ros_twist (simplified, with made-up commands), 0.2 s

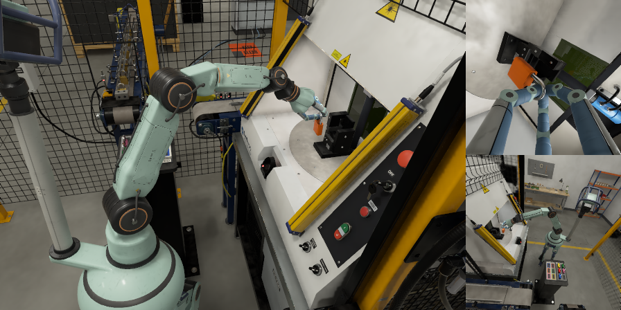R 450 -550 322, 31 -74 -60, 23 -55 80, 3, tips 0 -11 147, 9 5 146, -8 4 146. Base. Camera -564 -414 929, 75 14 -64, 20 -98 2

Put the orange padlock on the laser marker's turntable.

twist: {linear: {x: 0.023, y: -0.057, z: 0.002}, angular: {x: -0.11, y: -0.05, z: 0.03}}
gripper: {position: 0.002}
thumb: {thumb_x: 0.000, thumb_y: 0.000, thumb_z: 0.000}
index: {index_x: 0.000, index_y: 0.000, index_z: 0.000}
middle: {middle_x: 0.000, middle_y: 0.000, middle_z: 0.000}
cmd_vel: {linear: {x: 0.000, y: 0.000}, angular: {z: 0.00}}
